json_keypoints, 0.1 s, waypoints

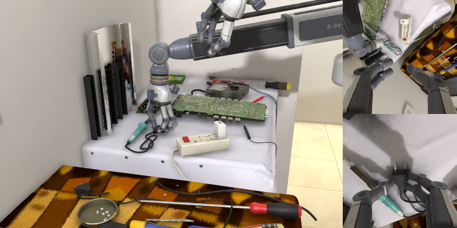R 622 -541 18, 9 3 -100, -26 96 0, 22, tips 0 -19 143, 12 25 146, -12 16 144. L 618 -259 335, 13 -48 -87, 25 86 -44, 28, tips 0 23 145, 12 -22 146, -12 -22 146. Camera 1073 388 489, -44 -81 -38, -87 49 -3
{"right": {"points": [610.7, -544.7, 137.3, 627.5, -561.6, 17.8, 616.2, -520.7, 18.0], "thumb": [0.0, -19.5, 143.2], "index": [11.5, 24.5, 146.1], "middle": [-11.5, 15.6, 144.3]}, "left": {"points": [601.8, -201.6, 439.7, 623.7, -237.9, 324.9, 611.8, -279.7, 345.9], "thumb": [0.0, 23.1, 145.2], "index": [11.5, -22.4, 146.3], "middle": [-11.5, -22.1, 146.3]}}

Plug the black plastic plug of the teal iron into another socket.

{"right": {"points": [611.7, -544.9, 136.6, 626.3, -554.2, 17.1, 619.3, -528.5, 17.2], "thumb": [0.0, -0.5, 135.5], "index": [11.5, 1.9, 138.8], "middle": [-11.5, 4.3, 140.5]}, "left": {"points": [601.8, -201.9, 439.1, 623.7, -238.4, 324.4, 611.8, -279.7, 345.2], "thumb": [0.0, 23.4, 145.3], "index": [11.5, -22.3, 146.2], "middle": [-11.5, -21.7, 146.2]}}
